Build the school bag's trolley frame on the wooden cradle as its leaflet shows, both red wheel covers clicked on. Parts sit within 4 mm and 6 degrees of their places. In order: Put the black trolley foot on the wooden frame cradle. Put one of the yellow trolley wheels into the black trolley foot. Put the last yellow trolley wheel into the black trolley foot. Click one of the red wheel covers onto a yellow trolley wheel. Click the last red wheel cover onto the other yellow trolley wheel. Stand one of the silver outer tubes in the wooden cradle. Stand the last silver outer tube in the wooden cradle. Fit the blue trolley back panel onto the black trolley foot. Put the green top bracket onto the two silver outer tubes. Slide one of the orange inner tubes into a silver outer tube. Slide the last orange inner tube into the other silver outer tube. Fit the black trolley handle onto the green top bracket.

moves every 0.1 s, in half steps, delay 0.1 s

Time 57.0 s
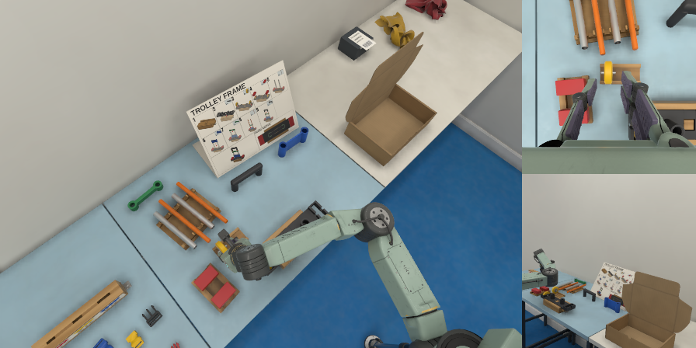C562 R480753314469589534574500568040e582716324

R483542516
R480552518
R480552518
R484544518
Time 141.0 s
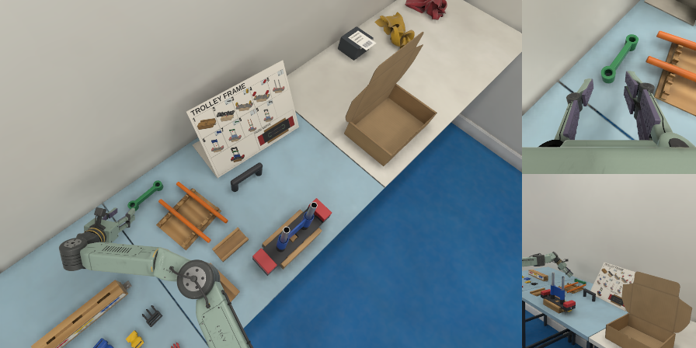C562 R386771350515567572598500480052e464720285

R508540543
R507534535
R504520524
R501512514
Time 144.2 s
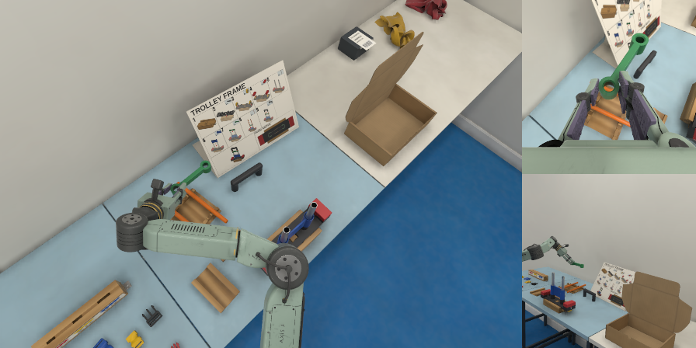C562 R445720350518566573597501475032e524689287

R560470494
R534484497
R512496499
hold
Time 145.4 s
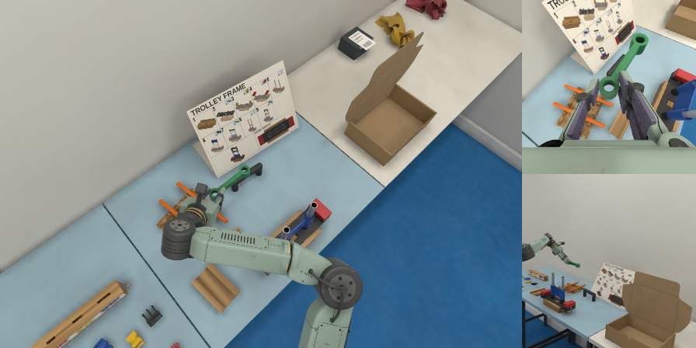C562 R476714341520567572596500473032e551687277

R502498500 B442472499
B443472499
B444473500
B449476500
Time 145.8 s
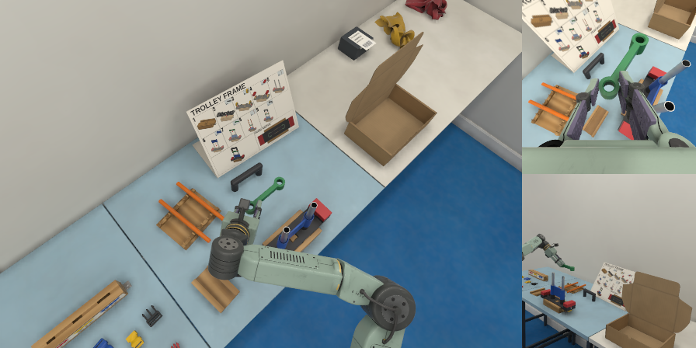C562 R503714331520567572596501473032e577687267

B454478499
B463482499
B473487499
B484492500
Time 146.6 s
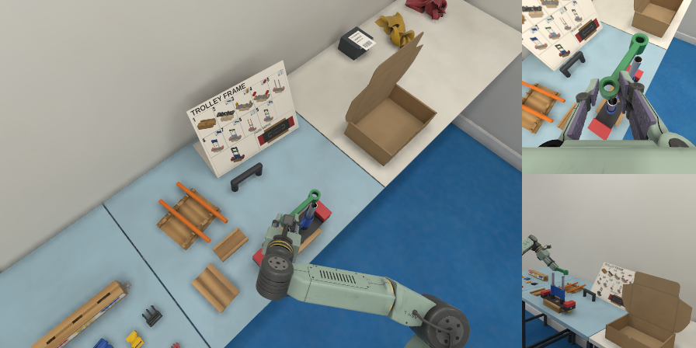C562 R521714324520567572596500473032e596687259

hold
hold
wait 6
R498500500
hold
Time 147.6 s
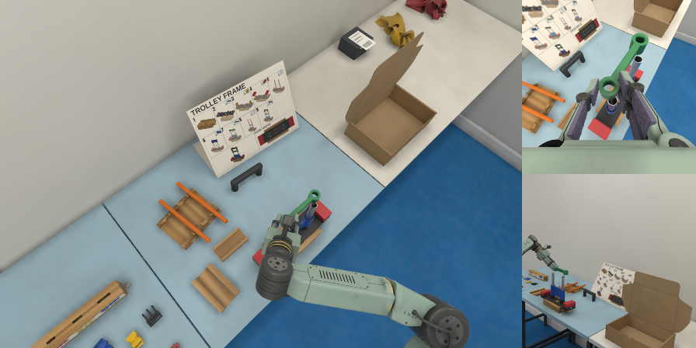C562 R522714324520567572596500473032e596687259

hold
hold
R502500498
R501502494
R501502490
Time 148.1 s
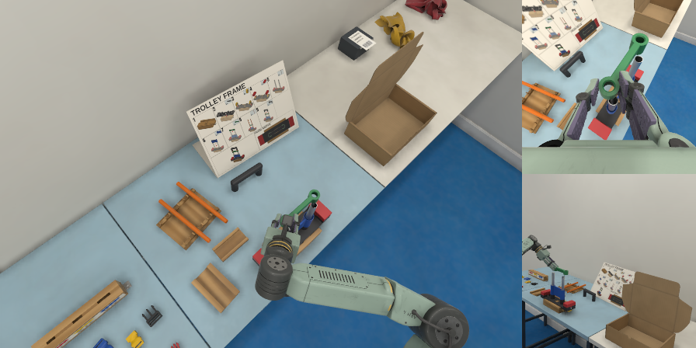C562 R522714323520567572596500473032e597687259

R501504490
R503504490
R503506490498502498500
R501506492
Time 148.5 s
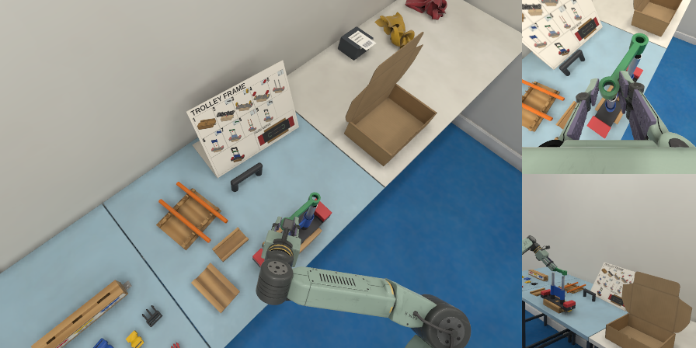C562 R522715321520567572596500473032e597687259

R499508494
R499510494
R502510496
R502510500
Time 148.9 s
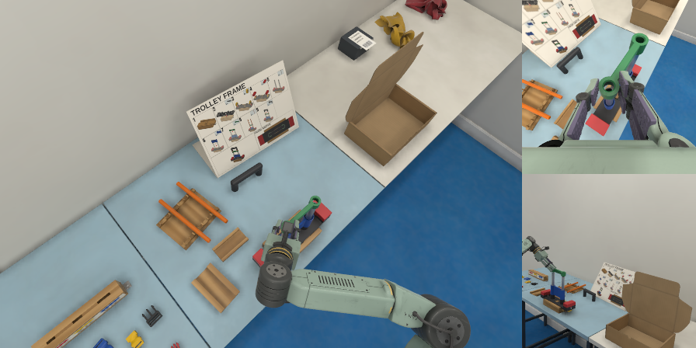C562 R522717320521567571596500472032e597688259

R500512502
R500512500
R500510498
R500510500
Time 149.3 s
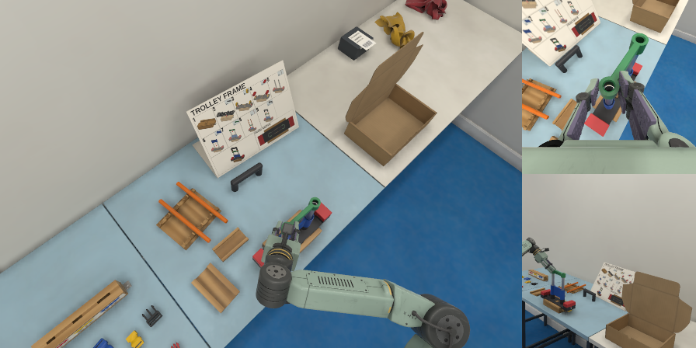C562 R522720320521567571596500472032e598689259

R500512500
R500512500
R500510500
R500508500
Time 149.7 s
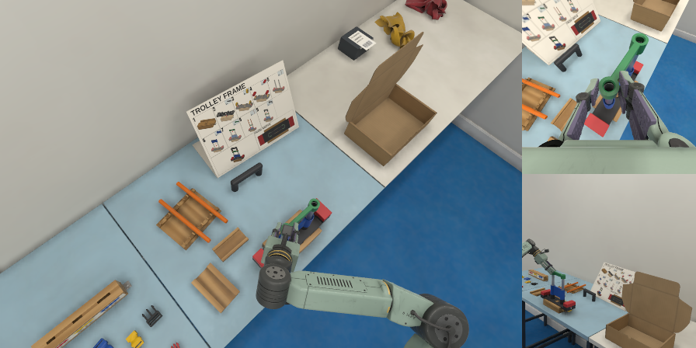C562 R522722320521567571596500472032e598690260

hold
hold
hold
hold
R500502500500500500517
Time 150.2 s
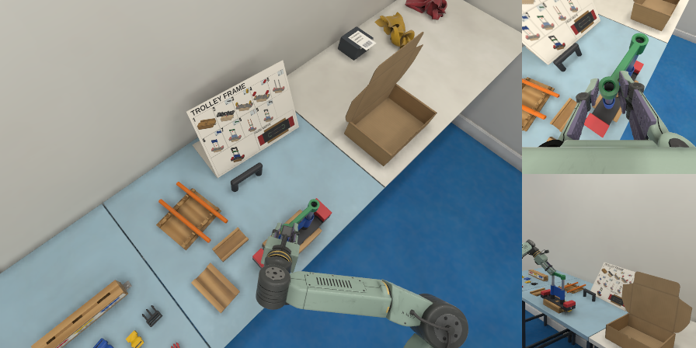C562 R522723320521567571596499472032e598690260

hold
hold
hold
R500498500
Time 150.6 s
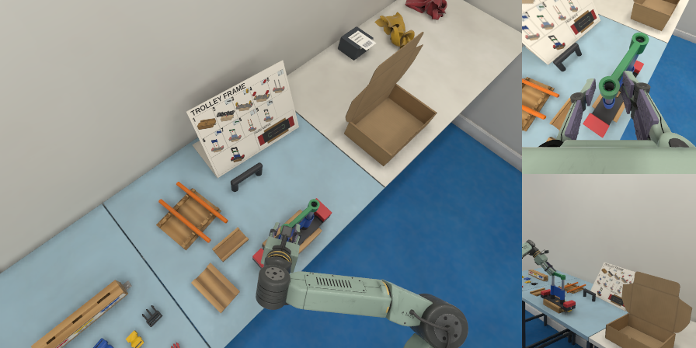C562 R522723320521567571596499472049e598690260

hold
hold
hold
R497488490
R494472480
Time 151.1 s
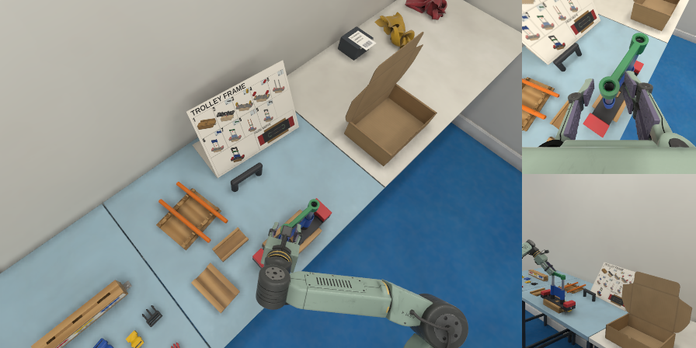C562 R522723320521567571596499472049e598690260

R491454469
R488446461
R491458469
R494474482
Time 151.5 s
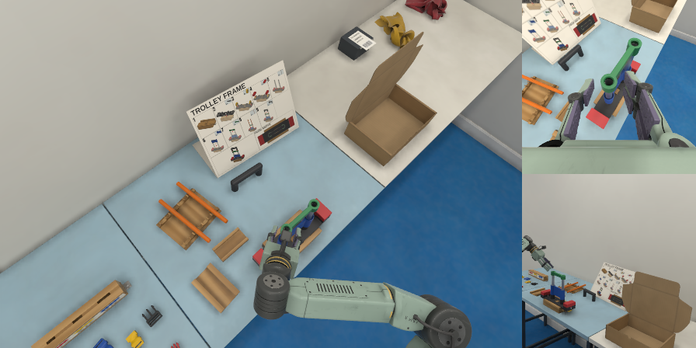C562 R520713313521567571596500472049e596684258

R497490494
hold
hold
hold
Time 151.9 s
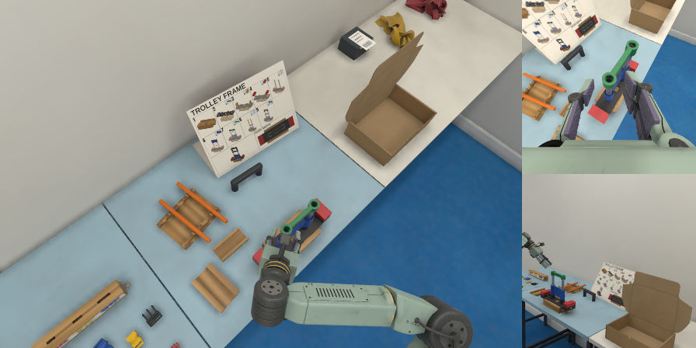C562 R520711311521567571596499472049e596683258

B501501500
B503505500
B505510500
B508516500
B510521500
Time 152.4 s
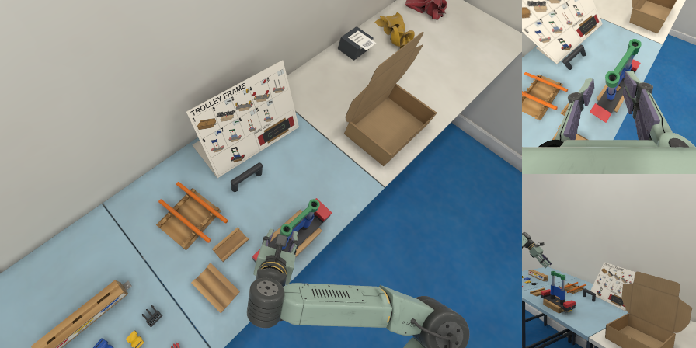C562 R516711310521567571596500472049e591683257

B513525500
B515529500
B517533500
B518536500
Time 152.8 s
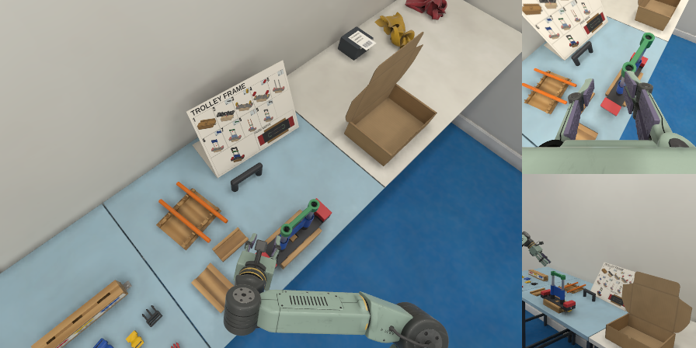C562 R502711307521567571596500472049e578683253

B519538499
B520540499
B521542500
B522543500
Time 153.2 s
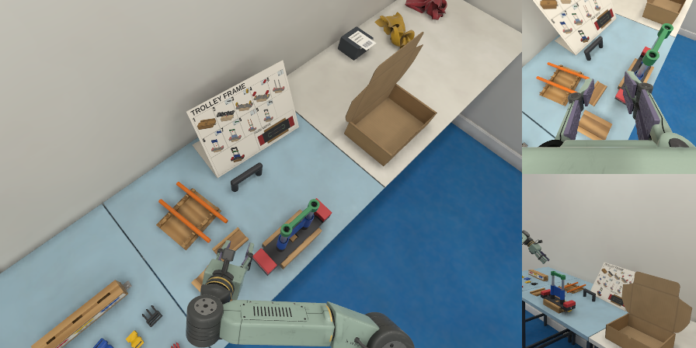C562 R484711301521567571596500472049e559683248

B521543500
B521541500
B520540500
B519538500
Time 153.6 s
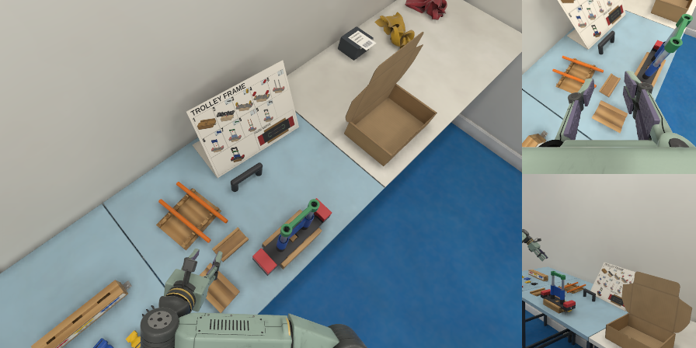C562 R464711296521567571596499472049e540683242

B518536500
B517533500
B515529500
B513525499
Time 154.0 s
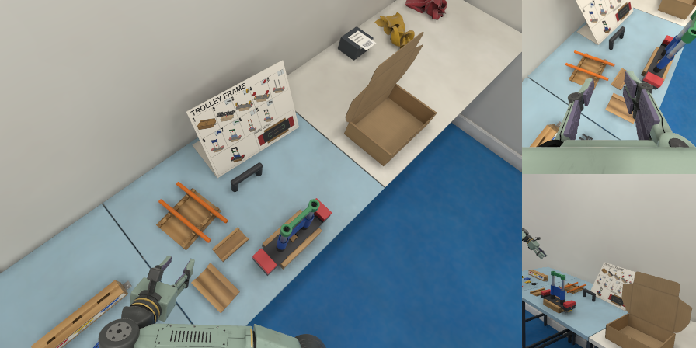C562 R448711291521567571596499472049e524683238

B510520499
B507515500
B505511500
hold
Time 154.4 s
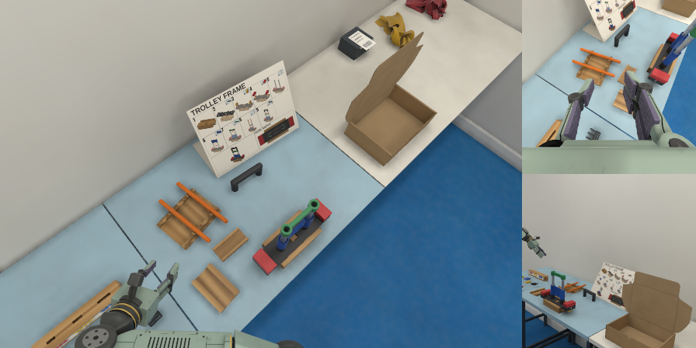C562 R441711289521567571596499472049e516683236

hold
hold
hold
hold
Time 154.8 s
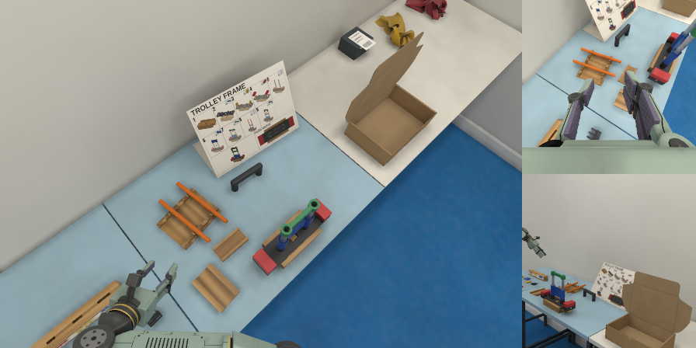C562 R441711289521567571596499472049e516683235

R510506515499504512482
R519514534499508528500
R527526552496516547500
R532536563494526561500
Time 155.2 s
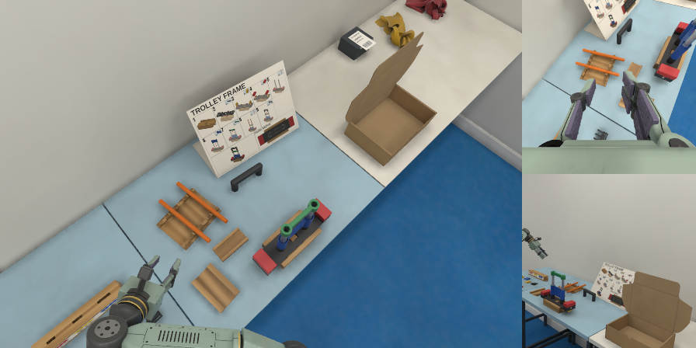C562 R444713296513571569592518465036e523690236

R535544569489532569500
R535548569484536568500
R534550565480540562500
R534552563476544559500
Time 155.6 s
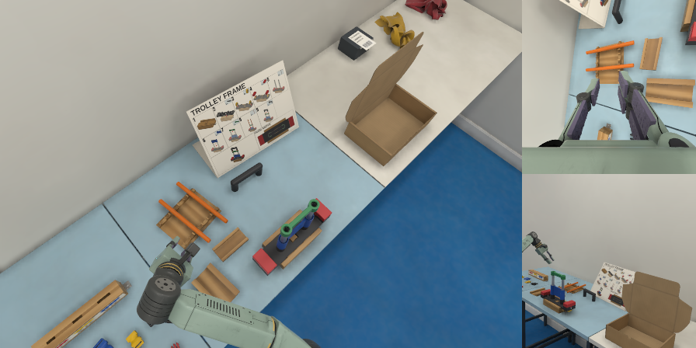C562 R452724311492580559560551439031e532709237

R538554563471546555500
R540556564469548549500
R542560562464552544500
R544564560462556540500
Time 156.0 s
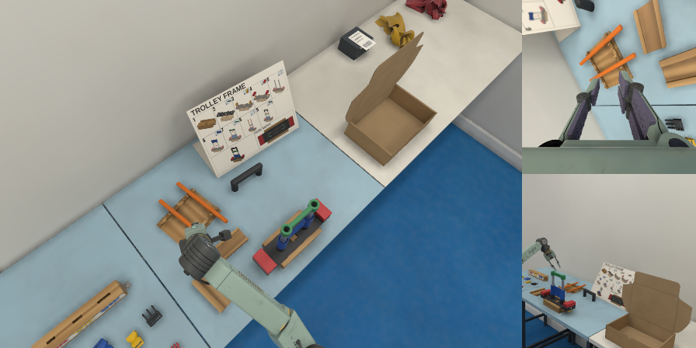C562 R461736325479587544512547412031e531721239

R544564558463558534500
R548568556463560528500
R547572552464560522500
R547572548466558517500
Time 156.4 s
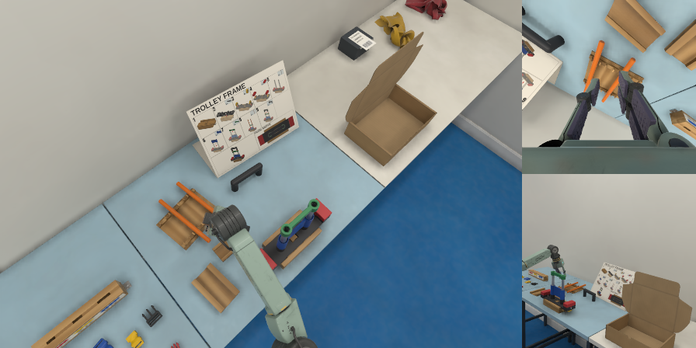C562 R471751337475593528463517409031e522725243

R540562538473546511500
R529548529482532504500
R518530518490520501500
R507514509498510498500
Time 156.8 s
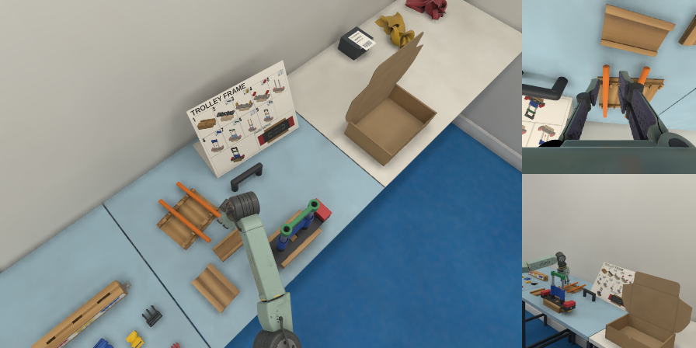C562 R478763343475595519439499421031e512724246

hold
hold
R502500502500500500500
hold
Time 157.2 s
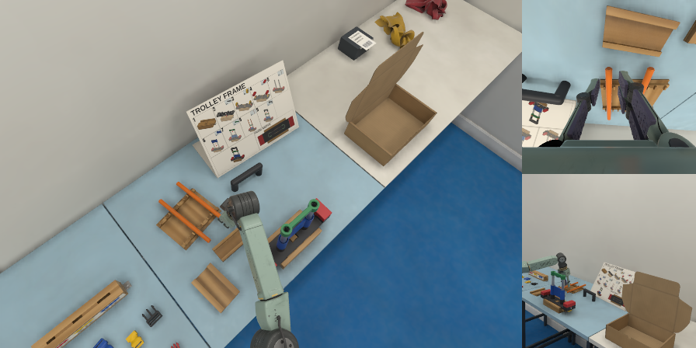C562 R478763344476595519438500422031e512724246

hold
hold
hold
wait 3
R496512502
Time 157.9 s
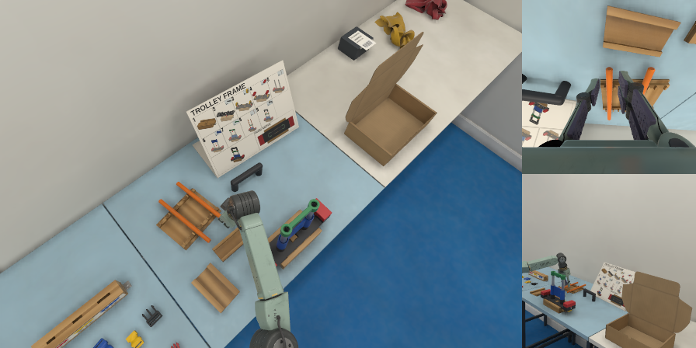C562 R478763344476595519438500422031e512724246

R493528507
R487548509
R485558511500498500500
R485556511
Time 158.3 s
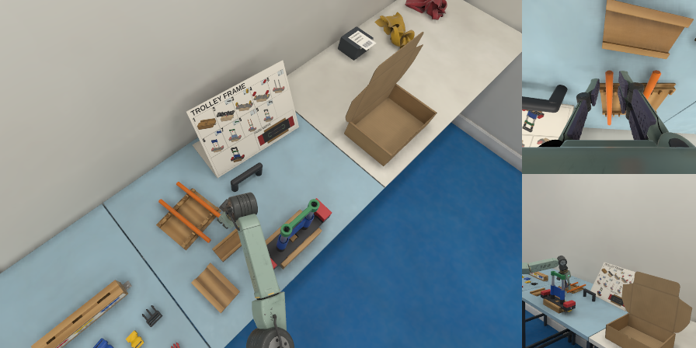C562 R476772346476595519438500421031e508727246

R487546509
R491530507
R496514504
R498506502
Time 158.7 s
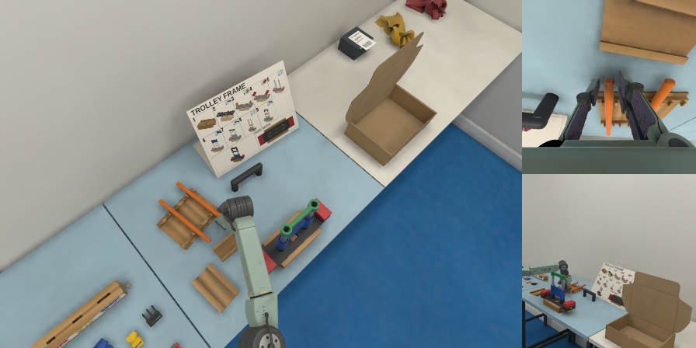C562 R474780347476595519439500421031e504729247

hold
hold
R500500500500500500475
hold
hold
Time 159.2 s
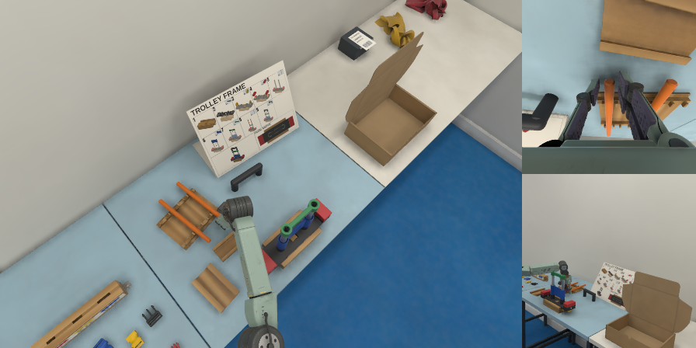C562 R474780347476595519439500421028e504729247

hold
hold
hold
hold
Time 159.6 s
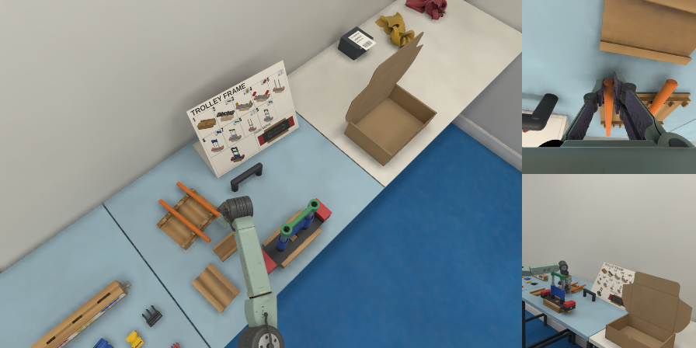C562 R473780347476595519439500421014e504729247

hold
hold
hold
R504478500
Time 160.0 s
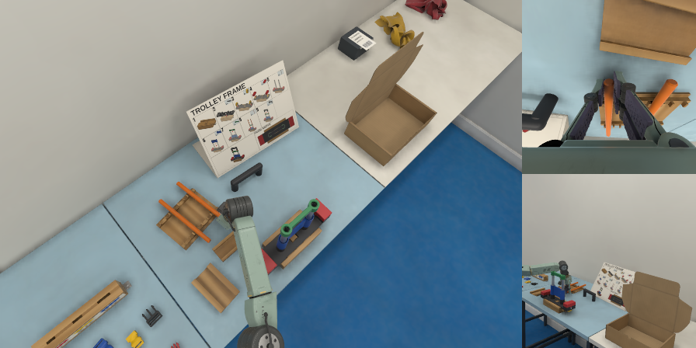C562 R473780347476595519439500421014e504729247

R508454497
R518420496504502502500
R528398495510502501500
R540388496516502500500
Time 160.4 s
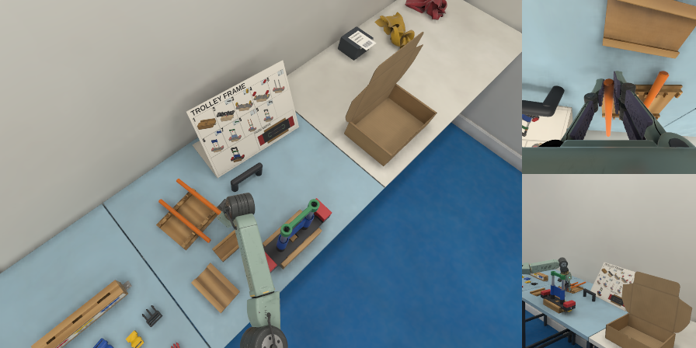C562 R476768347476595522438502422014e511724246

R544386498520502498500
R548388499524500494500
R550390499525498490500e550470481
R554390501525496484500
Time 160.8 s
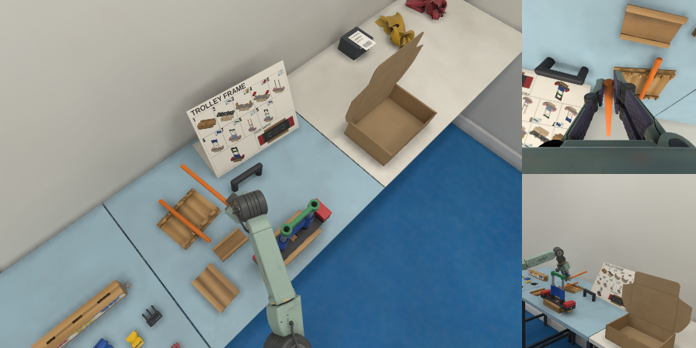C562 R486743346479591537438517424014e524717242

R555394505524494478500
R557394507523494472500
R559394506521494466500
R561392508520492456500
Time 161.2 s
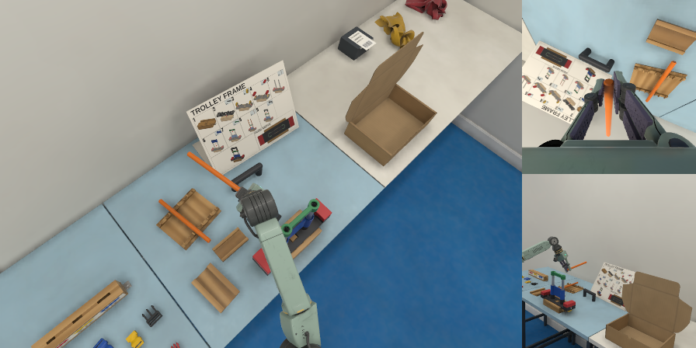C562 R498719347493585552447541426014e528705238

R561392510517490448500
R561394510512488439500
R561398510506488433500
R559404506497490430500
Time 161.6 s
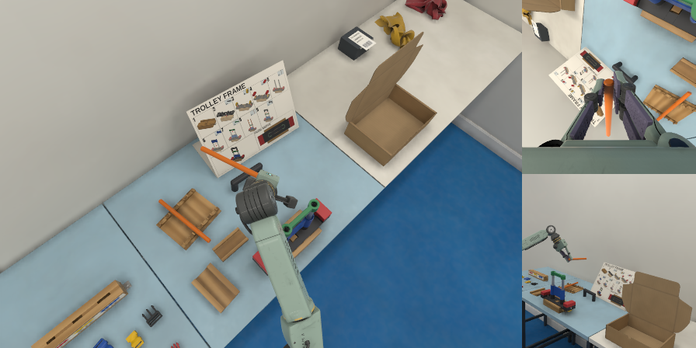C562 R512696349522576561475564428014e522690236

R557408503491490427500
R554416497483492427500
R553424491477494430500
R553428485473496432500
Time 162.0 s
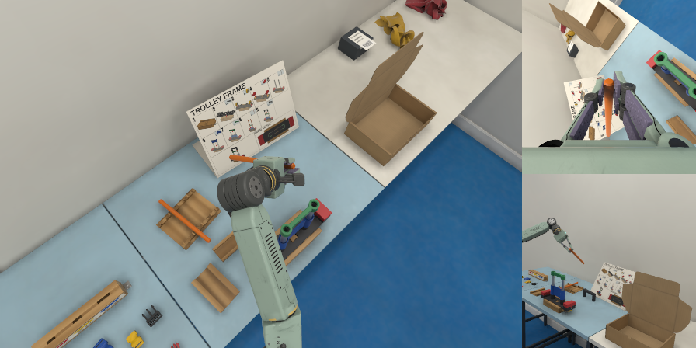C562 R524677349555562556515559421014e507680236

R556432478467498433500
R556440474464500437500e454496504
R554450473462502443500e480502502
R550470475467504455500e504504502
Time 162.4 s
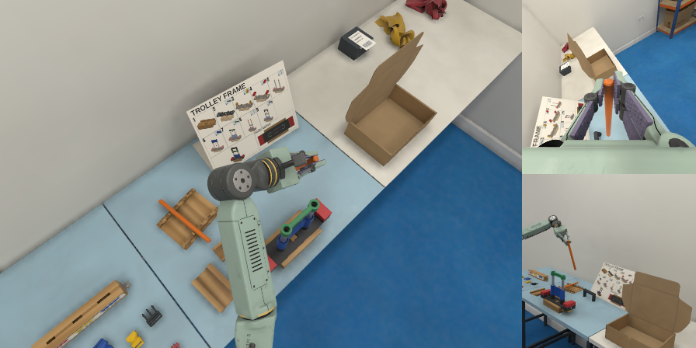C562 R536663344579542544537524411014e497678237

R540488482475504466500e518506500
R525498490484504481500e518506498
R512502495491502493500e510502501
Re504500500
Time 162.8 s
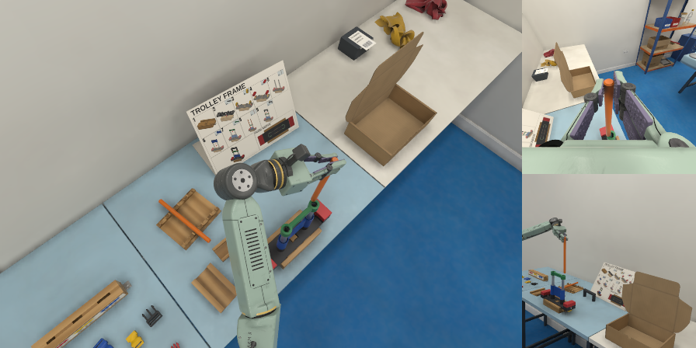C562 R544660340588531536538501407014e500679237

R502502500
hold
hold
R500500500
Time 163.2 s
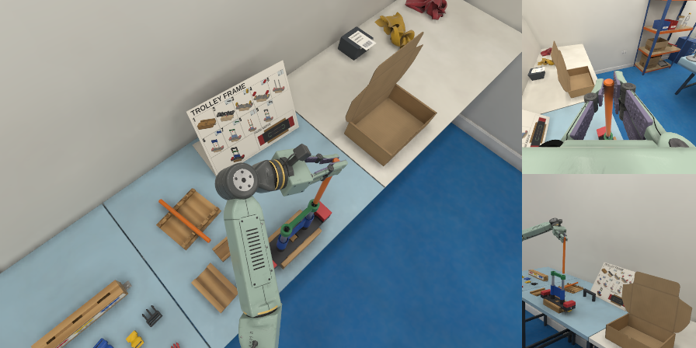C562 R544660340588531536538500407014e500679237

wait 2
R500502500500500498500
R498506500
R498510500
R496512500498498500500
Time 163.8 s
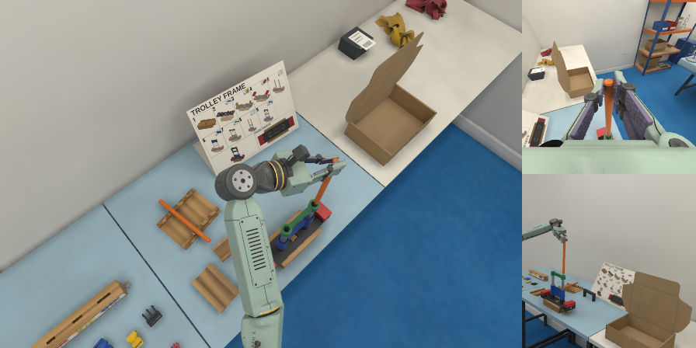C562 R544662340588530536538500407014e503679237

R498510500
R500510500
R500512500
R500512500
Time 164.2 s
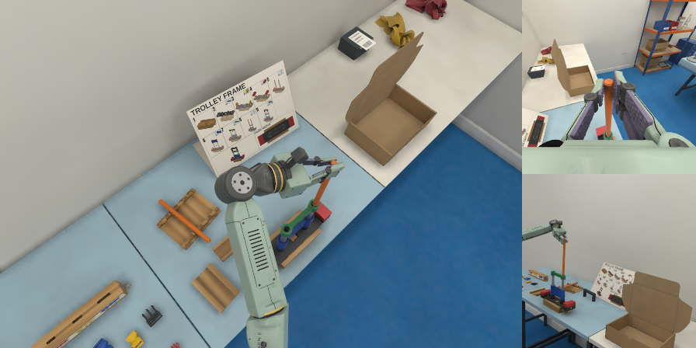C562 R543664340588531536538499408014e506679236

R500510500
R500510500
R500512500
R500512500
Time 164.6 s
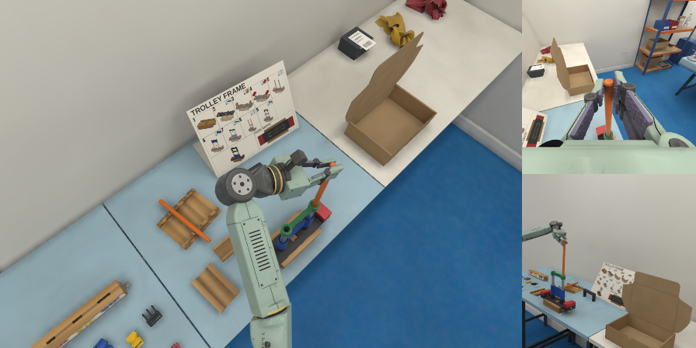C562 R543666340588531536538499408014e509680236

R500510500
R500510500
R502512500
R502512500
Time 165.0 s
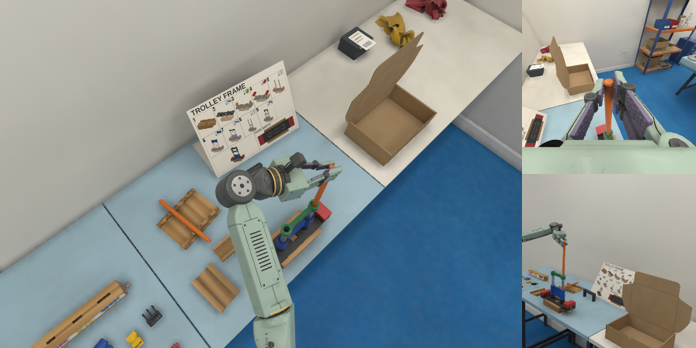C562 R544669340588531536538499408014e511680236

R500508500
hold
hold
hold
R500510500
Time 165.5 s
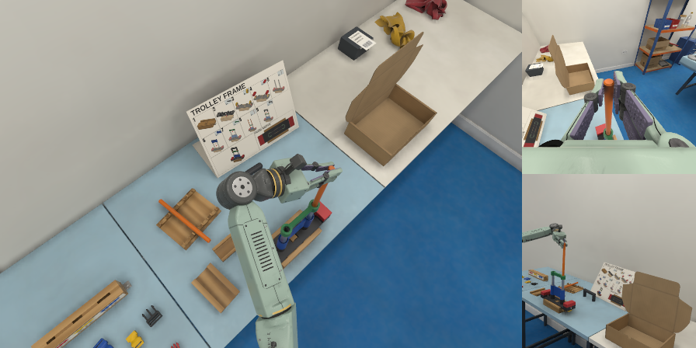C562 R544670340588531536538499408014e512681236

R500524500
R500546500
R500562500
R500574502
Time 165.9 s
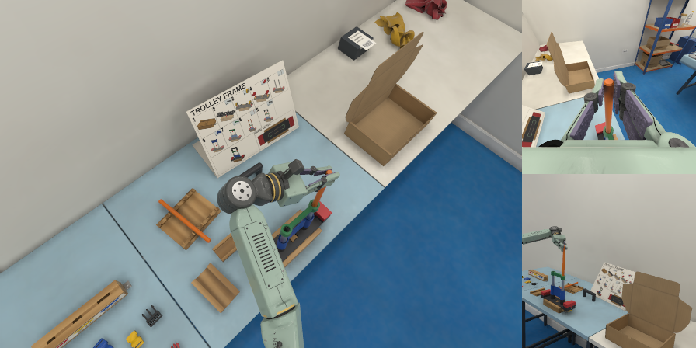C562 R543679340588530537539499408014e517683235

R500578500
R502576500
R500578500
R500576502
